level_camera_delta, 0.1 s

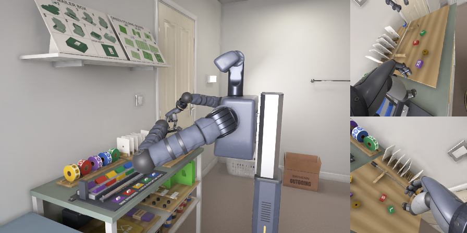R -27 313 1509, 0 100 0, -92 0 40, 24, tips 15 28 125, 24 66 126, 6 67 126, -10 40 66, -21 39 59. L -85 433 1262, 0 100 -1, 31 -1 -95, 41, tips 15 -19 125, 24 -75 125, 6 -75 125, -9 -40 66, -21 -39 59. Base. Camera 492, 0 16 99, 100 0 0

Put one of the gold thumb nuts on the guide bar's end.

R527491541500499500501t500500500i500500500m500499500r500500500l500500500 L530503556500514500501t500500500i500500500m500500500r500500499l500500500 B500500500
